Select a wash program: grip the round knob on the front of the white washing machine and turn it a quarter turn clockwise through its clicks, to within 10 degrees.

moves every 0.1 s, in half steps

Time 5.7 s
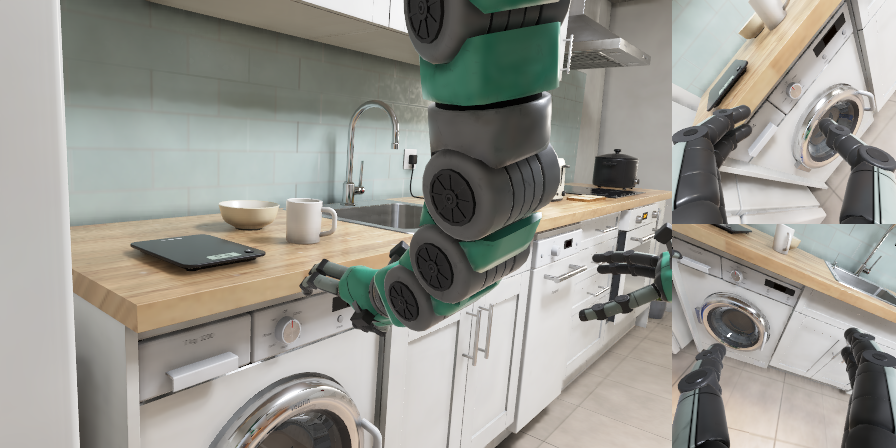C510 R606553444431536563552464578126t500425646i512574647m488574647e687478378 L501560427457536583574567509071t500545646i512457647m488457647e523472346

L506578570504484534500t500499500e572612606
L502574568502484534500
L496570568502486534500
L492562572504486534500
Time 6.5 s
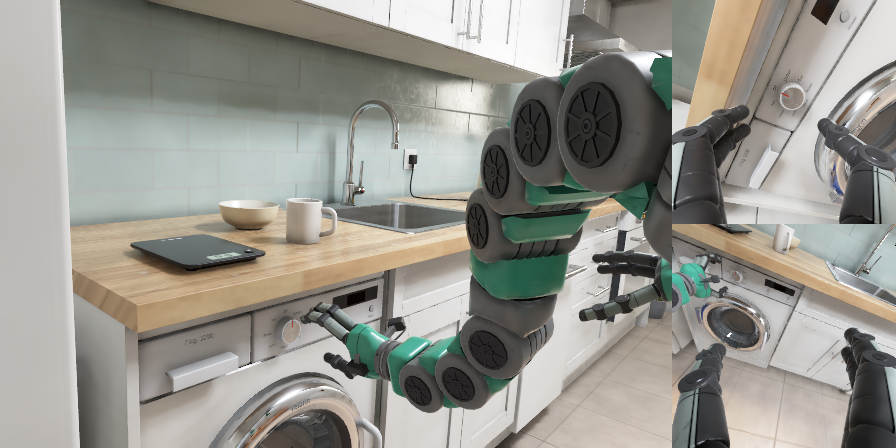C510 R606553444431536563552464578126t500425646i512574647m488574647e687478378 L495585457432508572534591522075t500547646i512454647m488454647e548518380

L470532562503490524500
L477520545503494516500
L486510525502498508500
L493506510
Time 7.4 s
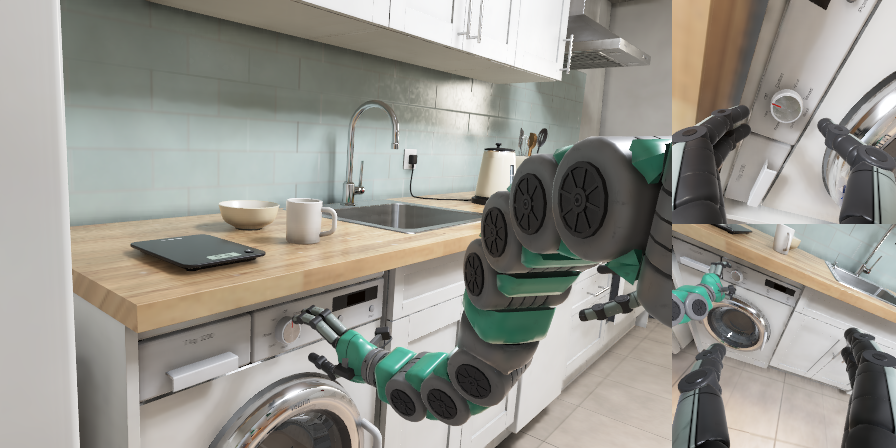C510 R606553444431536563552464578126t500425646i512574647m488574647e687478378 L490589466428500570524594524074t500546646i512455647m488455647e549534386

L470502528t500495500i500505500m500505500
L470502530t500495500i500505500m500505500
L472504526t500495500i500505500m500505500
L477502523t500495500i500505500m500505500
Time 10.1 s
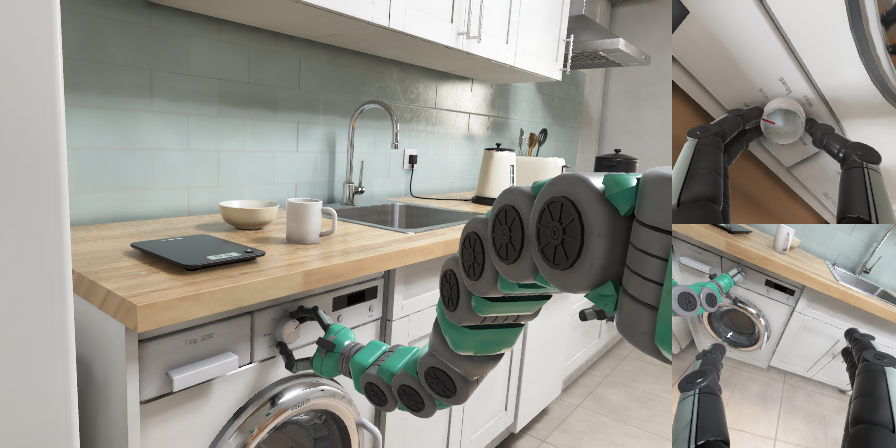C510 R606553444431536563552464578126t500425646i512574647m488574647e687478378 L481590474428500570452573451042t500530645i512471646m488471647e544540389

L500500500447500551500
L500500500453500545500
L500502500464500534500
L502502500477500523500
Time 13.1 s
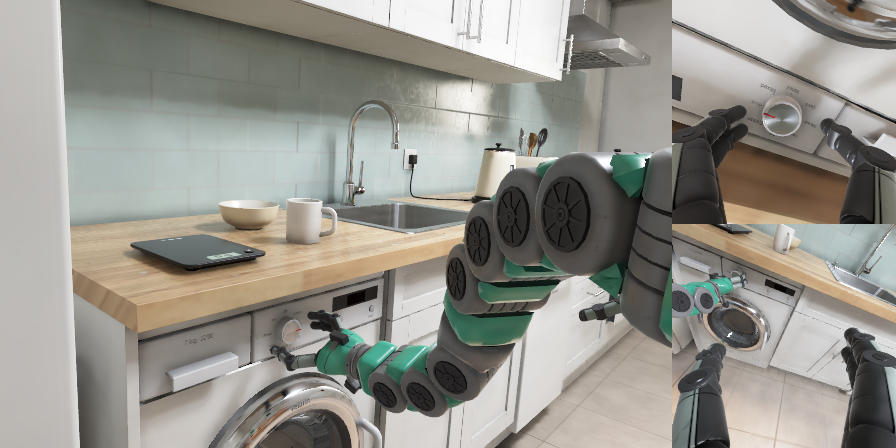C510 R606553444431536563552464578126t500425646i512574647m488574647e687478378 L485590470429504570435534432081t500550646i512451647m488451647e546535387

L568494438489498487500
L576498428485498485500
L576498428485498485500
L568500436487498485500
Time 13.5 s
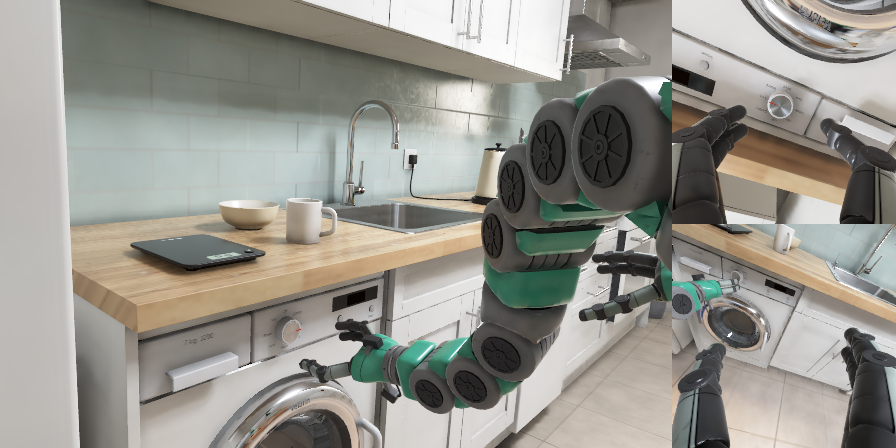C510 R606553444431536563552464578126t500425646i512574647m488574647e687478378 L500590456430517569438533429081t500550646i512451647m488451647e554520381

L551496453491498489500
L536500468492498492500e513470483
L517498483
L506498494498498498500
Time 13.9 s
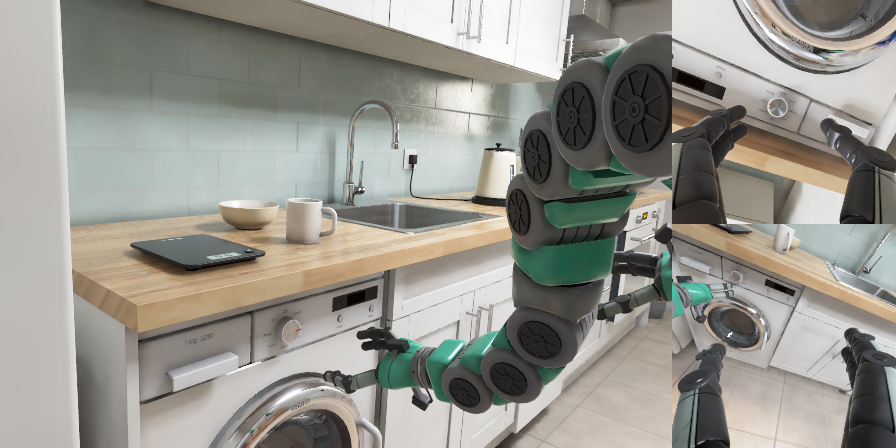C510 R606553444431536563552464578126t500425646i512574647m488574647e687478378 L508589448431524568440533427081t500550646i512451647m488451647e557513378

hold
hold
hold
hold
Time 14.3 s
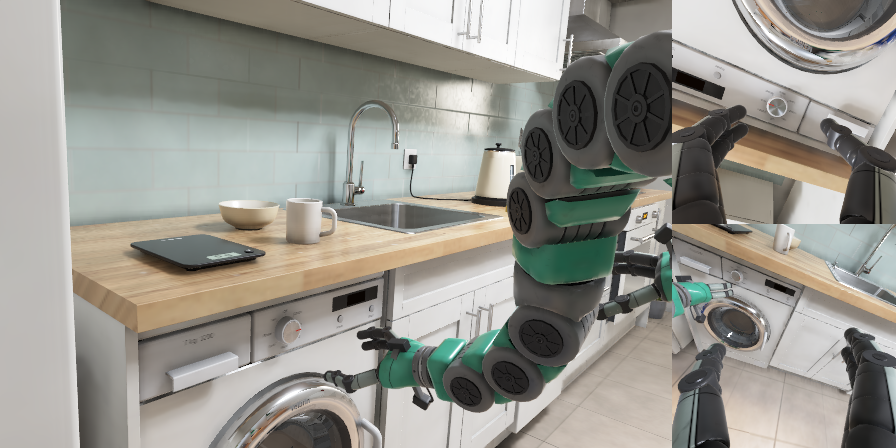C510 R606553444431536563552464578126t500425646i512574647m488574647e687478378 L508589448430525567441533427081t500550646i512451647m488451647e558513378

hold
hold
hold
hold
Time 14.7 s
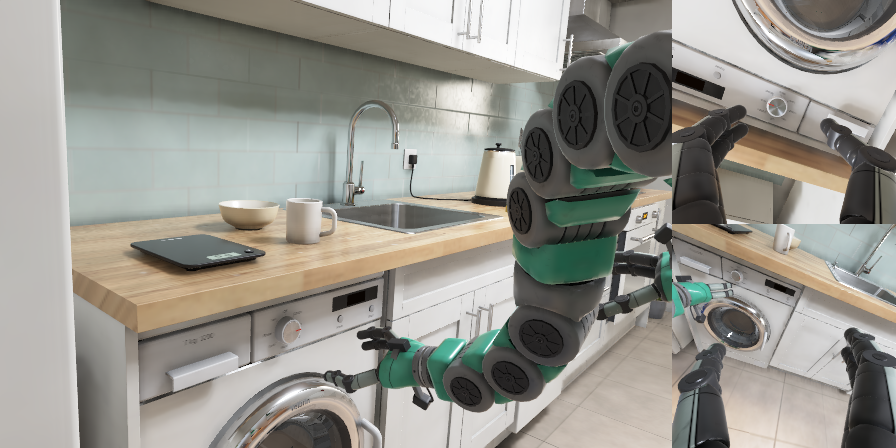C510 R606553444431536563552464578126t500425646i512574647m488574647e687478378 L508589448430525567441533427081t500550646i512451647m488451647e558513378

hold
hold
hold
hold
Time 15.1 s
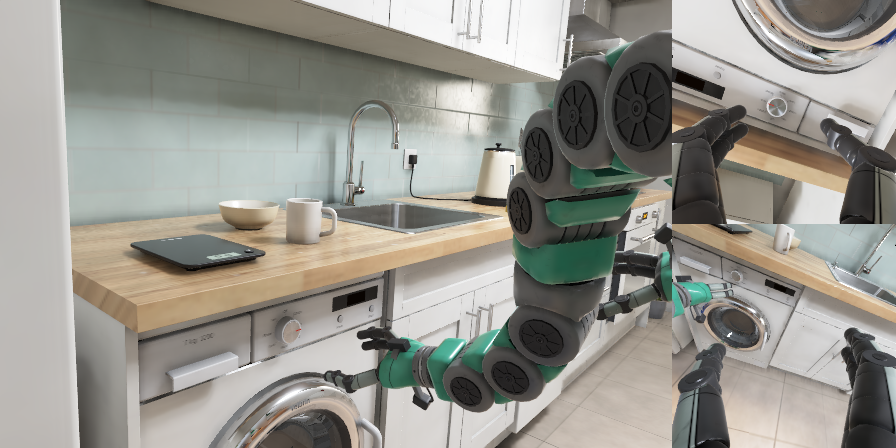C510 R606553444431536563552464578126t500425646i512574647m488574647e687478378 L508589448430525567441533427081t500550646i512451647m488451647e558513378

done
